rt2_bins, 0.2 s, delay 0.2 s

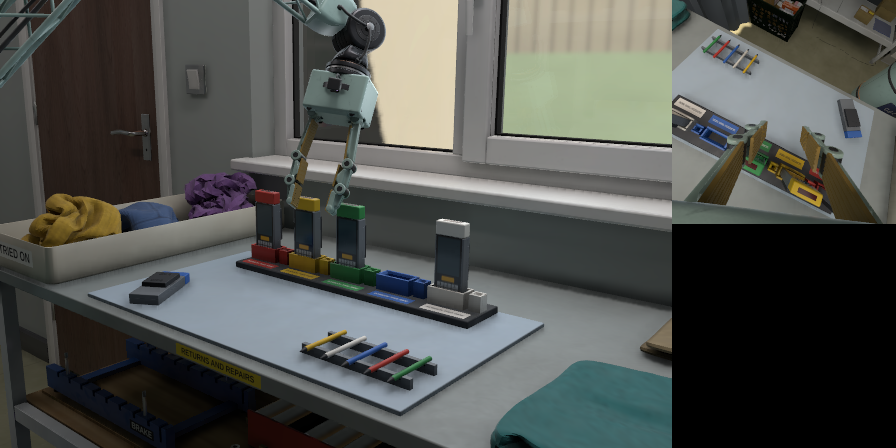R 567 -510 192, -45 -5 -89, -32 94 11, 67. Base. Camera -415 -1410 439, 74 64 -22, 65 -76 0

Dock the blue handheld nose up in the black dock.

0 111 145 120 158 142 190 158 128 128 128
